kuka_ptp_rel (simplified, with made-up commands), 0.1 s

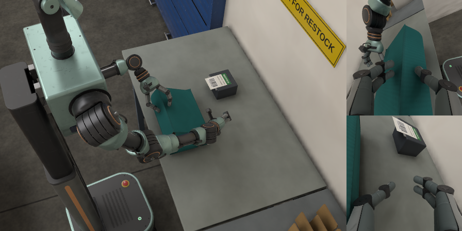R joints 21 -7 48 49 -35 -26, 637 -43 66, 60 53 -59, 79 -29 54, 38, tips 0 -27 145, 12 27 147, -12 27 146. L joints -16 1 110 51 -77 -23, 394 68 165, 27 -74 -61, -86 10 -50, 43, tips 0 31 145, 12 -29 146, -12 -29 146. Torso joints 884. Base. Camera 30 -831 1475, 24 52 -82, 91 -42 0

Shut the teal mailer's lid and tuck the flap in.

R: PTP_REL {A1 0.03, A2 0.00, A3 -0.06, A4 0.02, A5 0.02, A6 -0.02}
R: GRIP(39.5)
R: SET_thumb({thumb_x 0.0, thumb_y -1.4, thumb_z 0.7})
L: PTP_REL {A1 -1.22, A2 0.23, A3 -0.99, A4 2.50, A5 3.76, A6 -5.36}
L: GRIP(41.7)
